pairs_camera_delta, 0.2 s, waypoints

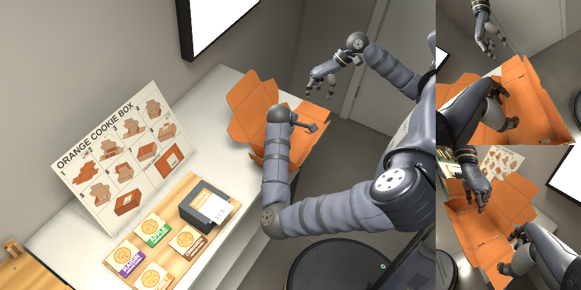R 367 -180 1425, -2 84 54, -100 -3 2, 35, tips 15 12 124, 15 81 125, 6 44 74, -10 40 66, -21 39 60. L 240 -30 1345, 3 63 77, -41 71 -57, 31, tips 15 -14 125, 15 -78 126, 6 -43 74, -10 -40 66, -21 -39 59. Base. Camera 1962, -2 -63 -78

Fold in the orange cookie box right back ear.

R: position x=-10 y=-17 z=+27 rotation rx=-5.5 ry=+10.5 rz=+12.6 grip=+1 thumb thumb_x=+1 thumb_y=+0 thumb_z=+0 index index_x=+0 index_y=+0 index_z=+0 middle middle_x=+0 middle_y=-1 middle_z=-1 ring ring_x=+0 ring_y=+0 ring_z=+0 little little_x=+0 little_y=+0 little_z=+0 | L: position x=+0 y=+16 z=+19 rotation rx=+0.1 ry=+0.0 rz=+0.0 grip=-1 thumb thumb_x=+0 thumb_y=+0 thumb_z=+0 index index_x=+0 index_y=+0 index_z=+0 middle middle_x=+0 middle_y=+0 middle_z=-1 ring ring_x=+0 ring_y=+0 ring_z=-1 little little_x=+0 little_y=+0 little_z=+0 | base forward=+0 left=+0 turn_left=+0.0
